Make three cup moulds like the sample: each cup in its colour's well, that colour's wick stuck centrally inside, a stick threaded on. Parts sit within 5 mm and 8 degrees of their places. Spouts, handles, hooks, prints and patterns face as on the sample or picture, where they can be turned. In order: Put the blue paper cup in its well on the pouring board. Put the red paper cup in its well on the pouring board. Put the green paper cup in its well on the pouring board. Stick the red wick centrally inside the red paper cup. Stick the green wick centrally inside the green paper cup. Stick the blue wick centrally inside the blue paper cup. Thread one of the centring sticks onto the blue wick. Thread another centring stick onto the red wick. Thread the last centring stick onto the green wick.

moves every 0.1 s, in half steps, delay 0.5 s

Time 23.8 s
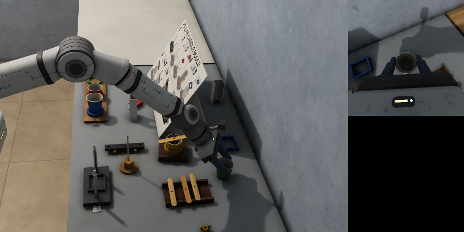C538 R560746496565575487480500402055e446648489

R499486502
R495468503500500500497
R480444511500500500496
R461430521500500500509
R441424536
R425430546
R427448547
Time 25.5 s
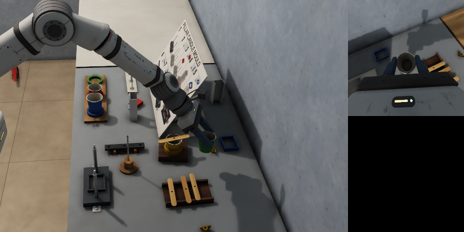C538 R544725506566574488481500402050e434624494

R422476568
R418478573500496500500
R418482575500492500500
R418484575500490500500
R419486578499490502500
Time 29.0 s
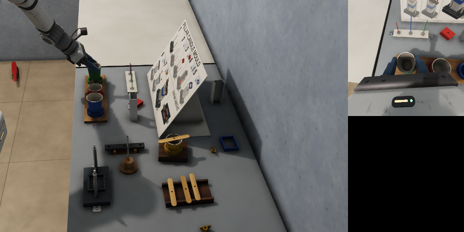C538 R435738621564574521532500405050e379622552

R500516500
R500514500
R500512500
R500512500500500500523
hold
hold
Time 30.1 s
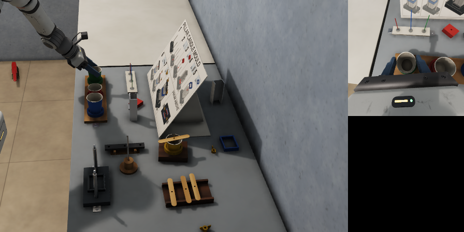C538 R435742621564574521532500405059e380625553

R497488497
R496476499500498500460
R507460506500498500460
R524454517500496500460
R552460531499492502460
R574472539499486504463
R589488547499484504500
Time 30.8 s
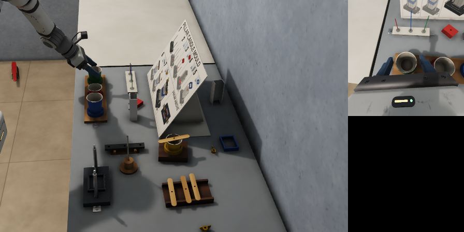C538 R435741621563574521532500405073e380625553

R590502549499484502500
R581516547499486502500
R568524539499488502500
R547528527500492500500
R529526516
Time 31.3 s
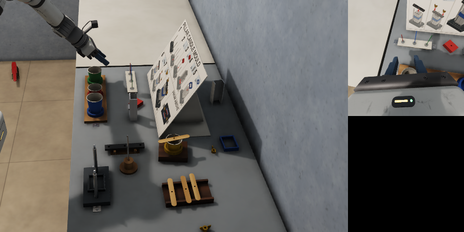C538 R446732628560576526539500408039e384622550

R512516508
hold
R500498500
hold
hold
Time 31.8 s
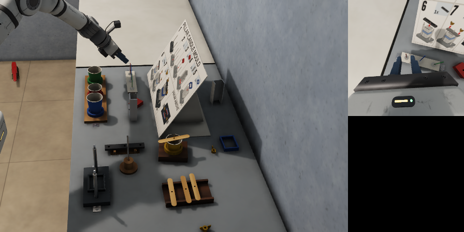C538 R463737637557577531548500412024e395635553

hold
R504512501
R509524505
R513530506
R513528506500500500490
R511520505
R509518505
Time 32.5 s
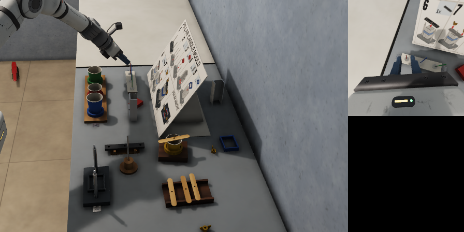C538 R464738638557576531548500412024e396637554

R507508504
R502504501
hold
R498500499500500500486
hold
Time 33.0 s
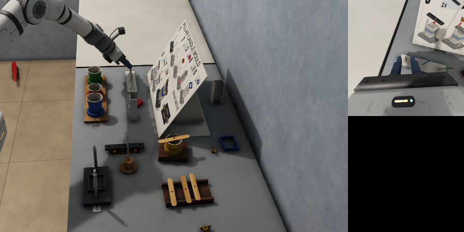C538 R467745639557576531548500412019e398643555

hold
hold
hold
hold
R498484499
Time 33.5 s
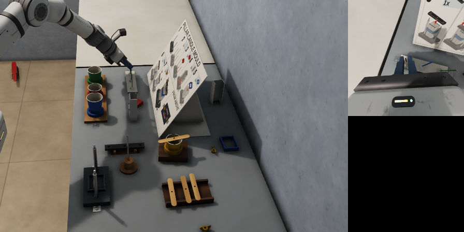C538 R468746640557576531548500412006e399645556

R495468495
R482454474
R466450449
R451450427
R442454414
R440458409
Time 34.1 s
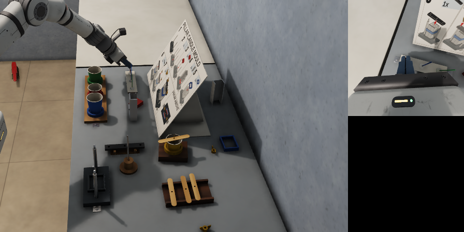C538 R468744640557576531548500412001e399644556

R438462407
R437470404
R434482406
R435496410
R439512419
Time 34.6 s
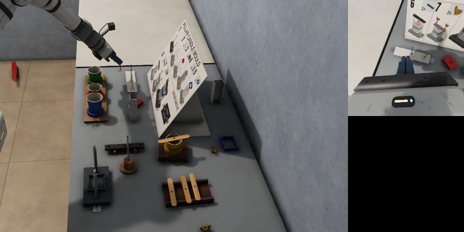C538 R457732624557576531548500412001e393625547

R457526445
R477532471
R493524488
hold
hold
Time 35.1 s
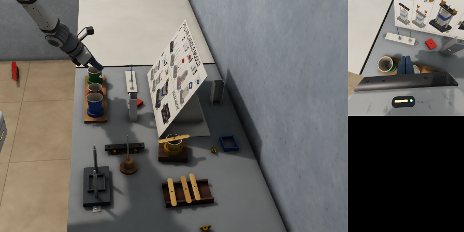C538 R441727600557576531548500412001e384607535

hold
R502516501
R502532499
R504546499
R502548501
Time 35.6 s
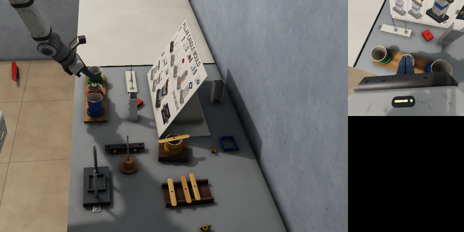C538 R437732594557576531548500412001e383606534

R500538500
R500524500
R500514500
R500512500
hold
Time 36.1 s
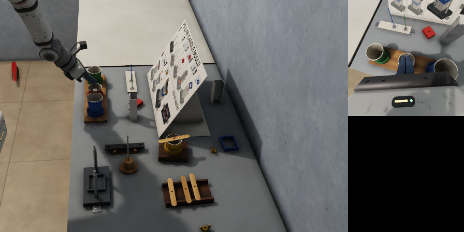C538 R437739594557576531548500412001e385609537

R500506500
hold
hold
R500502500
R500500500
